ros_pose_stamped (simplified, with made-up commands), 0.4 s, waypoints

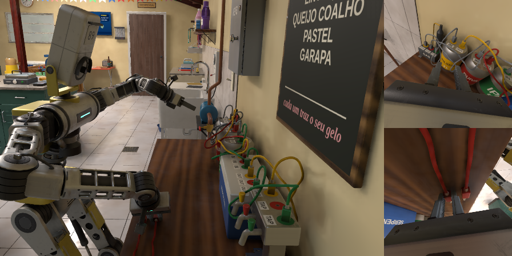R 431 -228 22, 2 58 -81, -98 -13 -12, 17. L 474 328 254, 77 42 -48, 49 -87 1, 32. Base. Camera 619 -1019 553, -10 95 -28, 99 11 2
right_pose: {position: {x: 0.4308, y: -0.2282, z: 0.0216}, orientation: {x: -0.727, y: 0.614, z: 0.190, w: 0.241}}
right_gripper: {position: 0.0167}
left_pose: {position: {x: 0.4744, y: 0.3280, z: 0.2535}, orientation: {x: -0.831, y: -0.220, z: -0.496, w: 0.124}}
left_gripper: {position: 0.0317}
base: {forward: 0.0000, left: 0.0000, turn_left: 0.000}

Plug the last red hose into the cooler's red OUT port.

right_pose: {position: {x: 0.4310, y: -0.2295, z: 0.0595}, orientation: {x: -0.770, y: 0.578, z: 0.136, w: 0.233}}
right_gripper: {position: 0.0000}
left_pose: {position: {x: 0.4742, y: 0.3281, z: 0.2536}, orientation: {x: -0.832, y: -0.216, z: -0.497, w: 0.122}}
base: {forward: 0.0000, left: -0.0001, turn_left: 0.000}
